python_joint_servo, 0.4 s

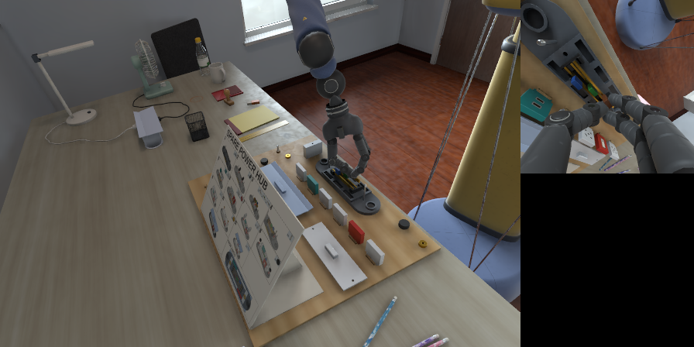R joints 68 56 -104 110 -45 -8 8, 606 -227 91, 3 38 -93, -61 74 28, 0, tips 0 -9 175, 15 11 178, -15 3 175. Torso joints 901. Camera 1191 188 707, -41 -64 -65, -77 62 -13
arm.servo_j([1.195, 0.979, -1.811, 1.921, -0.793, -0.146, 0.143])
arm.gripper.move(0.000)
arm.move_thumb(0.000, -0.009, 0.175)
arm.move_index(0.015, 0.011, 0.178)
arm.move_middle(-0.015, 0.003, 0.175)
torso.move(0.901)

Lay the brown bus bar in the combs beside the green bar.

arm.servo_j([1.188, 0.982, -1.807, 1.912, -0.780, -0.124, 0.133])
arm.move_thumb(0.000, 0.001, 0.171)
arm.move_index(0.015, -0.004, 0.171)
arm.move_middle(-0.015, 0.000, 0.173)
